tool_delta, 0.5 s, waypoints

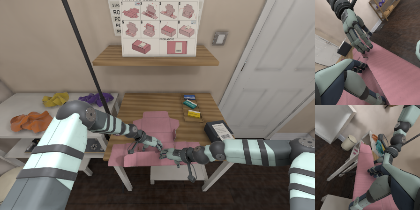R 63 635 268, -13 99 6, -90 -15 42, 81, tips 12 -10 103, 18 89 104, 3 90 105, -11 93 101. L -31 663 350, 2 100 2, -100 2 -4, 81, tips 13 10 103, 18 -89 104, 3 -91 105, -11 -90 102. Base. Head 0 42. Camera 1456, 0 67 74, 100 0 0

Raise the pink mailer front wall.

R491494504502500504499t500500500i500500500m500500500r493486503 L504502512497502501491t500495501i500500500m504510503 B500500500
